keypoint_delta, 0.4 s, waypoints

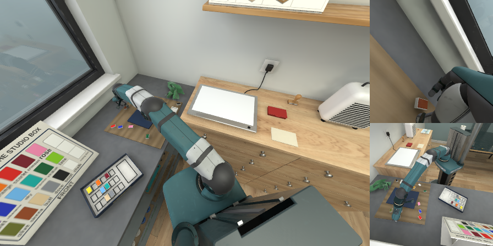R -449 669 642, 15 96 22, -92 5 39, 25, tips 15 19 125, 15 75 126, 6 43 75. Base. Camera 710, 0 81 59, 100 0 0

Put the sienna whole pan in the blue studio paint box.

R521492530451509427478507450t500500500m500500500 B500500500
